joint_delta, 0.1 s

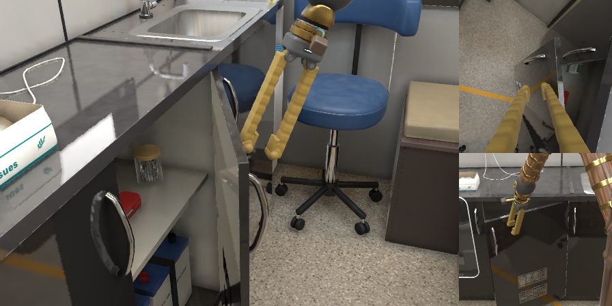R joints -31 35 108 15 13 77, 815 494 281, 32 26 -91, 80 45 40, 34. Camera 584 1310 730, 30 -82 -48, -94 -33 -2

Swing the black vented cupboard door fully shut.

R499525456492483491500
